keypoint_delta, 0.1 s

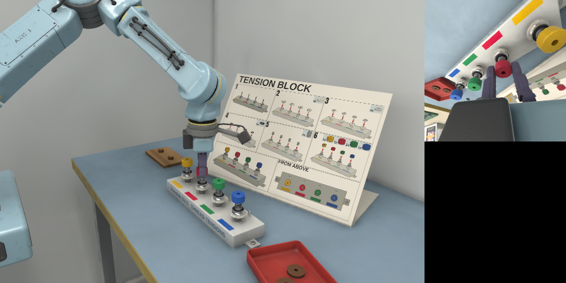R -21 334 733, 0 100 0, -10 0 99, 26. Camera 427, 0 34 94, 100 0 0

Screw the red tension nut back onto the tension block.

R494500501488500525512500473
